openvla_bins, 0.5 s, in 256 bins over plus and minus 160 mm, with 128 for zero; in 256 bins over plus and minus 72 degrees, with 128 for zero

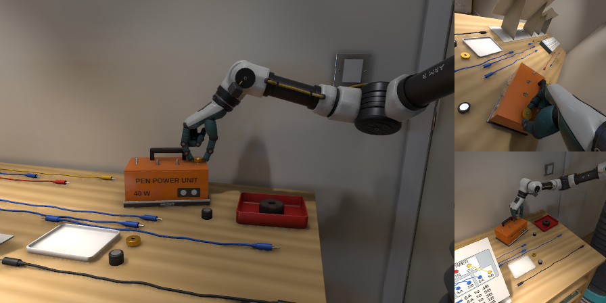R -70 10 849, -2 97 23, -100 -3 1, 11, tips 15 30 124, 15 69 125, 6 44 74, -10 40 66, -21 39 60. Base. Camera 1138, 3 -97 -23

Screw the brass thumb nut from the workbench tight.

129 128 128 126 218 149 0 129 138 125 130 119 125 128 128 124 128 128 123 129 128 125 128 128 128
